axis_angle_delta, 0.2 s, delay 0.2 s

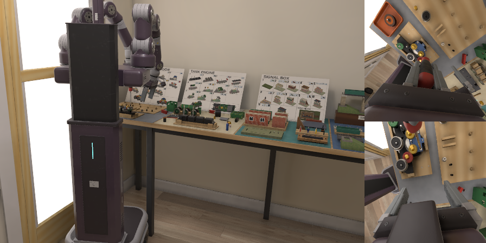R 367 -147 113, 9 29 -95, 96 -28 0, 94. L 405 -34 197, -2 0 -100, 35 -94 -1, 30. Base. Camera -1618 -545 507, 96 8 -26, 9 -100 3

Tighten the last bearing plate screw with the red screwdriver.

right position: 0.0 0.0 0.0; gripper: 9.4
left position: 0.1 0.0 0.3; rotation: -0.02 -0.02 -1.00 32.8; gripper: 2.1
base: 0.0 0.0 0.0
